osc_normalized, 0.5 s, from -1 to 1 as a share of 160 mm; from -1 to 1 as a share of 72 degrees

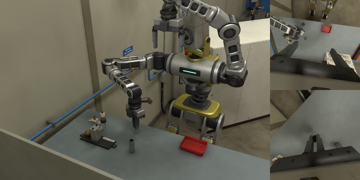R 376 -177 65, 0 0 -100, 34 94 0, 11. L 341 -15 517, 0 0 -100, 0 100 0, 110. Base. Camera 1211 432 821, -72 -52 -46, -57 82 -4

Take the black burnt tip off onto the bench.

[0.004, -0.004, -0.080, 0.000, 0.000, 0.000, 1.00, 0.000, 0.000, 0.000, 0.000, 0.000, 0.000, -1.00, 0.000, 0.000, 0.000]
